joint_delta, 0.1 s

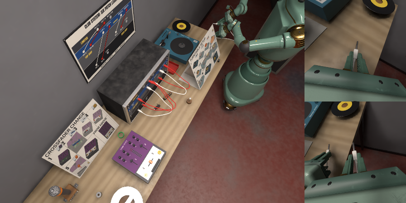R joints 75 52 -97 127 47 -86 111, 486 -191 77, 68 4 -73, 5 -100 0, 13. L joints 70 3 -95 86 49 -95 117, 528 -65 31, 68 -5 -73, -8 -100 -1, 13. Torso joints 353. Base. Camera 868 1331 1298, 7 -45 -89, -99 -15 0

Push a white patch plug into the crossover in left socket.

R541484526547601408540487 L527528527586567410537487 B500500500
